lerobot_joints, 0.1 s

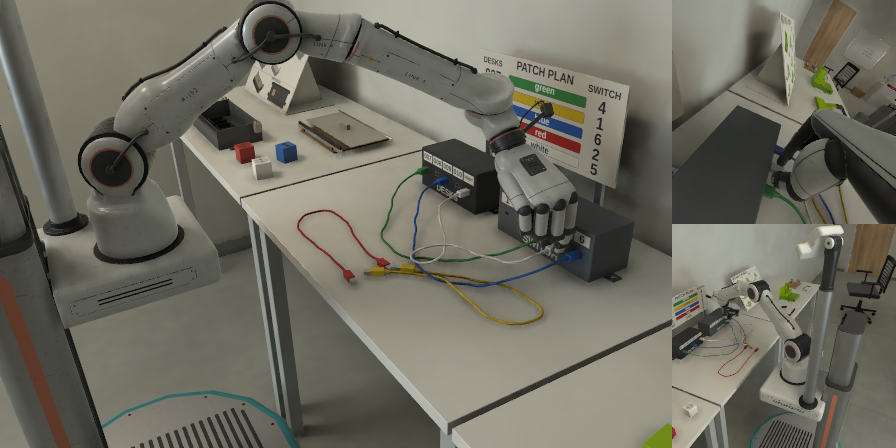R joints 21 50 68 -63 62 88, 741 -386 64, 16 -5 -99, -12 -99 3, 2, tips 21 48 177, 23 79 178, 9 64 88, -14 61 79, -31 59 72. Torso joints 488. Base. Camera -31 -1128 663, 36 81 -47, 89 -44 -7
{"j1.pos": 20.6, "j2.pos": 50.4, "j3.pos": 67.7, "j4.pos": -62.9, "j5.pos": 61.7, "j6.pos": 88.5, "grip.pos": 2, "thumb_x.pos": 21.0, "thumb_y.pos": 48.3, "thumb_z.pos": 176.6, "index_x.pos": 22.9, "index_y.pos": 79.2, "index_z.pos": 177.9, "middle_x.pos": 9.5, "middle_y.pos": 64.1, "middle_z.pos": 88.4, "ring_x.pos": -14.4, "ring_y.pos": 61.4, "ring_z.pos": 78.7, "little_x.pos": -31.5, "little_y.pos": 59.4, "little_z.pos": 71.5, "t1.pos": 488.5, "forward.pos": 0.0, "left.pos": 0.0, "turn_left.pos": 0.0}

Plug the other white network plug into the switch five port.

{"j1.pos": 20.5, "j2.pos": 50.5, "j3.pos": 67.4, "j4.pos": -62.8, "j5.pos": 61.8, "j6.pos": 88.2, "grip.pos": 0, "thumb_x.pos": 24.0, "thumb_y.pos": 60.3, "thumb_z.pos": 173.6, "index_x.pos": 24.9, "index_y.pos": 68.2, "index_z.pos": 173.9, "middle_x.pos": 9.3, "middle_y.pos": 64.0, "middle_z.pos": 88.5, "ring_x.pos": -14.8, "ring_y.pos": 61.4, "ring_z.pos": 78.7, "little_x.pos": -31.0, "little_y.pos": 59.2, "little_z.pos": 71.9, "t1.pos": 488.4, "forward.pos": -0.1, "left.pos": 0.0, "turn_left.pos": 0.0}
